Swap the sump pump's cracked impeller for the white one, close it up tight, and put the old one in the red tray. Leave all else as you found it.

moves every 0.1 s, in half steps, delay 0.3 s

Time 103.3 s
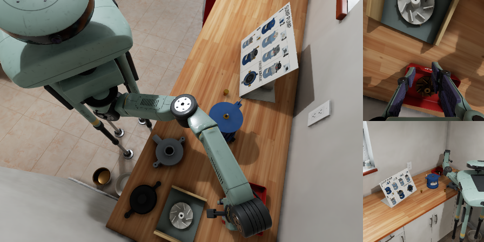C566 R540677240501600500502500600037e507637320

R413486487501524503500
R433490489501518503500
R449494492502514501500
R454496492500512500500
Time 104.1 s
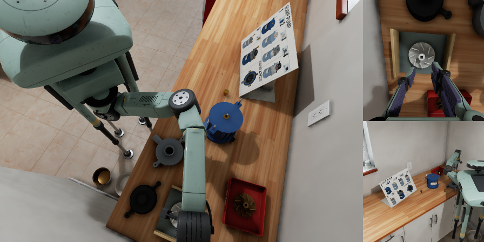C566 R507672235501600500531500595037e506633323

R494536499e505510503
R500526500
hold
hold
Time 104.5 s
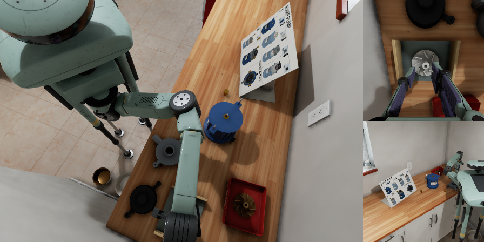C566 R502676234501600500537500593037e506634322

hold
R506518506502498501500
R511536509
R509544508
R503538502
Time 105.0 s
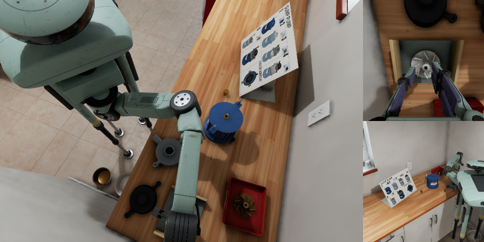C566 R502679234500600500537500593037e507635323

R500522500
R500508500
hold
R500500500500500500472
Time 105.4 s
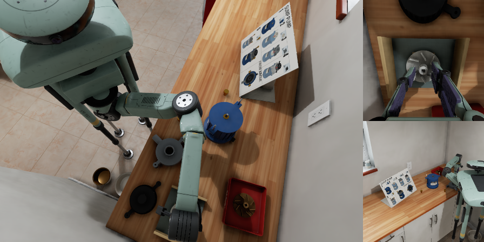C566 R503687235500600500536500593037e509639324

hold
hold
hold
hold
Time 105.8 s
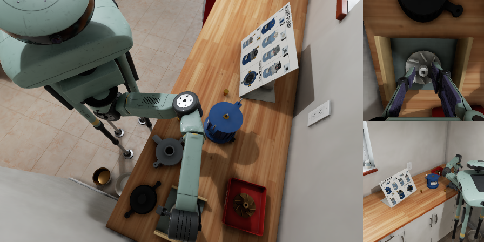C566 R503688235500600500536500593036e509639324

hold
hold
hold
hold
